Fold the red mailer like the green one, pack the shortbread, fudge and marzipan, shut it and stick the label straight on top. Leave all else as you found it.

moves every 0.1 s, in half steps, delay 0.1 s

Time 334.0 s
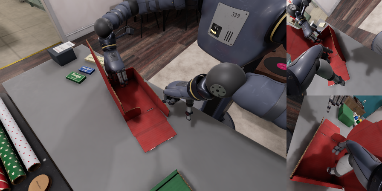C549 R473610371500600500536500407056t515511625i523582626m507582626r490540566l479539559e487565470 L527601328492599494558500419067t515510624i516398625m506456574r490460566l479461560e608553262

R506576501500492500500 L517534523500496500500t499489501
R504570500500492500500 L516532520t500493501i500504500m500500499r500500499l500500499
R504560500 L511520513t500498500i500498499m500500499r500499500l501500500
R504544502 Lt500496500i500503500r500499500l501500500
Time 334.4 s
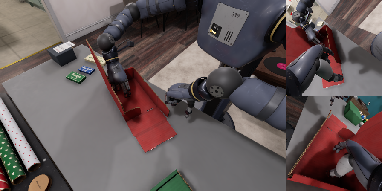C549 R474625371500600500541500409072t515503625i524591626m507590625r490540566l479539559e488572468 L530607332492599494560500420050t515497625i515408626m506456574r490460566l479461559e608556262

R503526504 Lt501485500i501516500m500500498r500500498l500499498
R502526505m499502501 L499502502500498500500t500499500i500501500m500500501r500501500l499500500
R502526505503500499500m499503501 L497504501t500505499m500500501l500500501
Rt501501500 L497504501500500500500r500500501
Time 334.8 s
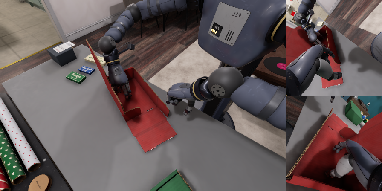C549 R474625370499600499541499409073t515502624i523591626m507589625r490540566l479539559e488572468 L530607332492599494561500420043t515493625i515412626m506456574r490460566l478461559e608556262

Ri501500499m499504501 L498506499
Rt501502500 L500526500t500501500
Rm499505501 L496546498
L483546489
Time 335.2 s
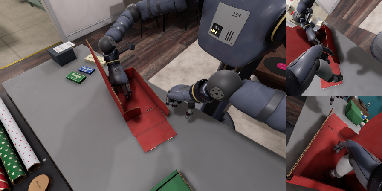C549 R474625371499600499541499409073t515502624i524591625m507589624r490540566l479539559e488572468 L530611332492599494560500420049t515497624i515409626m506456574r490460566l479461560e608558262

L467532478
Ri499500501m499505502 L443518474
Rm498506502 L425506483e435504511
L420502505e418504517
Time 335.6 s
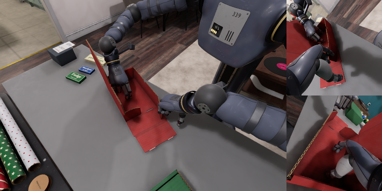C549 R474625371499600499541499409073t514502624i524591625m506589625r490540566l479539559e488572468 L519616327492599494560500420049t515497624i516410626m506456574r490460566l479461560e601560264

Rt502502501 L428502529i499500499e413510523
L448502547e421510525
Rt502502501m499507502 L466502555i499498499
L485504553
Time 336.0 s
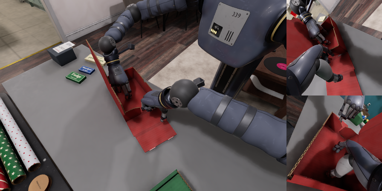C549 R474625371499600499541499409072t514503625i524591626m506589625r490540566l479539559e488572468 L507615336492599494560500420048t515497624i515411625m506456574r490460566l479461560e586561268

Rt502502500 L497504548
Rm499508501 L506504540
L510504532i501498500
L507504520
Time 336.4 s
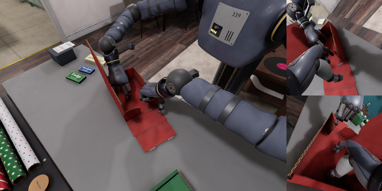C549 R474625371499600499541499409072t515503624i523591626m506590625r490540566l479539559e488572468 L508615344492599494560500420049t515497624i514409625m506456574r490460566l479461560e581562270

Ri500499499m499508501 L503504511
Rm499509501
Li501500501
Rt502502500
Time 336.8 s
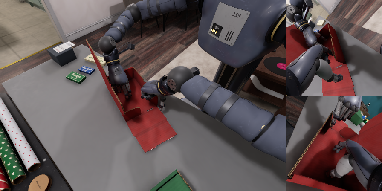C549 R474625371499600499541499409072t515503624i523590625m507590625r490540566l479539559e488572468 L508615346491599494560500420050t515497624i515408625m506456574r490460566l479461560e581563271

Rt503502501i500501501
Rm498509502 Li500501500
hold
Li500501500
Rt501501500i500501500m499504501 L499504497i500501500
Rt500506500i500498500m500498500r500501499 L493504476
Rt500512500i500494500m500493500r500500497l500501498 L487500452
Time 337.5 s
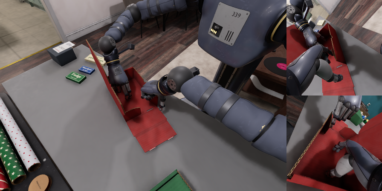C549 R474625371499600499541499409074t515503625i523591626m506592625r490540566l479539559e488572468 L508615345491599494560500420049t515497624i515409626m506456574r490460566l479461560e582562270

Rt501517500i500492500m500491500l501500497 L493490446i500501500
Rt501515500i500493500m500492500r500500497l501500497 L502478454
Rt500511500i500495500m500495500r500500497l501500498 L505458469
Rt500506500i500498500m500499500r500500497l500500498 L503444486i500499500
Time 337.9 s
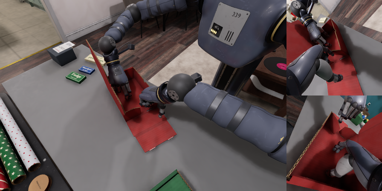C549 R474625370499600499541500409066t515507624i524589625m506586625r490540562l479539556e488572468 L507611334491599494560500420049t515497624i515410626m506456574r490460566l479461560e588559267

Rt500502500i500499500m500501500r500500497l500500498 L500462496
Rt500500501m500502500r500501498l500501498
Rt500499500i500500501l500501500
Rt500498500m500503500r499501501
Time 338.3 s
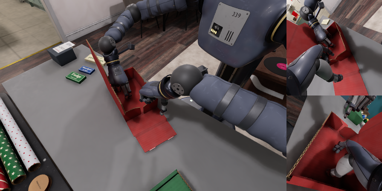C549 R474625370499600500541500409065t515508625i524589625m506587625r491540559l479540554e488572468 L507604333491599494560500420049t515497624i515409626m506456574r490460566l479461560e588556266

Ri500501500m500503501r499500503l500500502
Rt500497500l500500502
Rr500500503l500499502 L497504501
Rl500499502 L495506502
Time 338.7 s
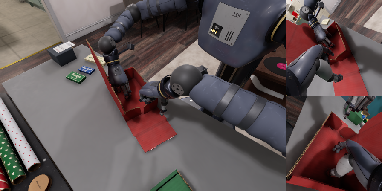C549 R474625370499600499541500409067t515507624i524589625m506589625r490540562l479540556e488572468 L507604333491599494560500420049t515497624i515409626m506456574r490460566l479461560e588556267

Rt500497500r500500502
L499504502
Rr500500501l501500501
Ri500502500r500500501
L501506489503500499500t500497497i500505493e500500500
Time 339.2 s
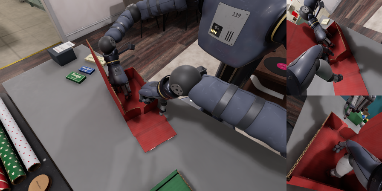C549 R474625370499600499541500409067t515507624i524588625m506589625r490540564l479539558e488572468 L507605333491599494560500420049t515497624i515409626m506456574r490460566l479461560e588557267

L507514465509502500500t501491490i500511484
Rt500496500 L511520445513504500500t501488483i501511483
L513522439516506500500t500491485i501508489
L511522442514506499500t499497492
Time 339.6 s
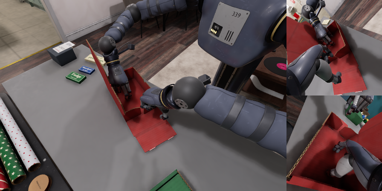C549 R474625370499600499541500409067t515507624i524589625m506589625r490540565l479539558e488572468 L509607325491600501558506419031t517486612i516422609m506456574r490460566l479461560e597559264

L510530447512504499500t499497497
L509540453510504498500i500504499l500500499
L508550464507502499500t500498500i500501500
L506560472
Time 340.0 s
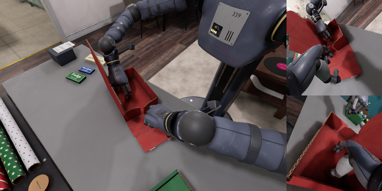C549 R474625370499600499541499409067t515507624i524588625m506589625r490540565l479539558e488572468 L511614314492599511556514418025t516482606i516426607m506456574r490460566l479461559e604564264

L506570476e489526508
L504560484i500499500l500500501
L501532494
L500510500
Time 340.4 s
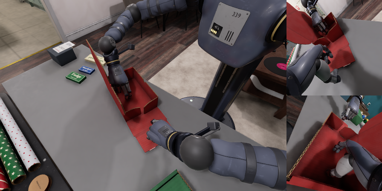C549 R474625370499600499541499409067t515507624i524588625m506589625r490540565l479539558e488572468 L513626309492599512556514418025t516481607i516425607m506456574r490460566l478461560e605567265

hold
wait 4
L500502500
hold
hold
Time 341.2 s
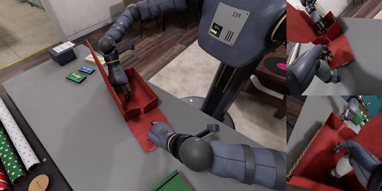C549 R474625370499600499541499409067t515507624i524588625m506589625r490540565l479539558e488572468 L513626309492599511556514418025t516481607i516425607m506456574r490460566l478461560e606567265

L499502502
L499504502
L497516505497500496500
L494528511496500495500
L492526511495502497500
L491520513
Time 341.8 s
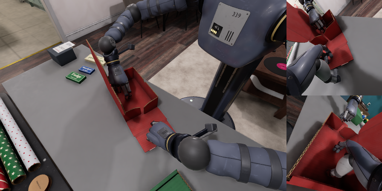C549 R474625370499600499541499409067t515507624i524589625m506589625r490540565l479539558e488572468 L512629310494599510556512418025t516481606i516425607m506456574r490460566l478461560e603568265

L491520516502500501500
L492520519506500501500t501500500
L494518515511500506500
L496518512518500509500t501499500
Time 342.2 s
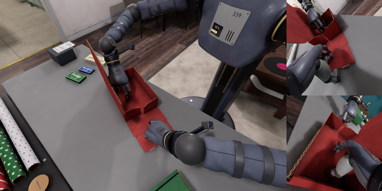C549 R474625370499600499541499409067t515507624i523588625m506589625r490540565l479539558e488572468 L511629312492599510556512418027t516483607i516425607m506456574r490460566l478461560e603569266

L499516511523502512500
L500514509523502512500
R501526507 L501506507523502512500t501497499
L502496505523500512500
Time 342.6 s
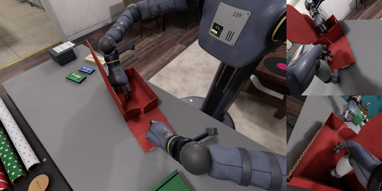C549 R474625370499600499541499409067t515507624i523588625m506588625r490540565l479539558e488572468 L511628312484596522554528420027t516483607i516425607m506456574r490460566l478461560e608573266

L498482508519500510500
L495470513514500508500t502497499
L489462524505500503500e475494500
L485462533498502499500t501496499e464486499
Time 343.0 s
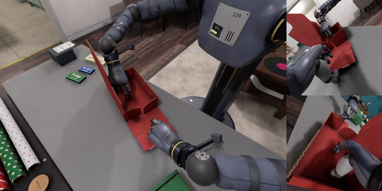C549 R474625370499600499541499409067t515506624i524588625m506588625r490540565l479539558e488572468 L511622312478592532552539424027t516483607i516425607m506456574r490460566l478461560e610573266

L488476530
L493496521t501495499
Lt501495499
hold
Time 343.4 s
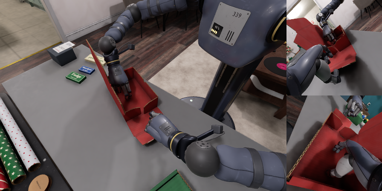C549 R474625370499600499541499409067t515506624i524588625m506588625r490540565l479539558e488572468 L510617314478593530552537423027t516483607i516425607m506456574r490460566l478461560e609571265

L494508515t501497499i500503500
L489502526501500498500t500499500i500505500
L485494537497500496500
L486500535i501505500
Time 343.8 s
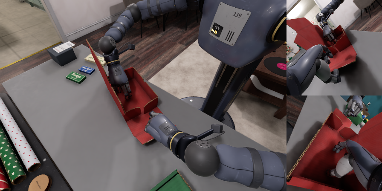C549 R474625370499600499541499409067t515506624i524588625m506588625r490540565l479539558e488572468 L509615315479593529553536423024t516482606i517429607m506456574r490460566l478461560e607569265

R501526507 L490514522501504498500t501500500i501505500
L495524513i501505500
L496526512i500505500
L498526512501504498500i500505500
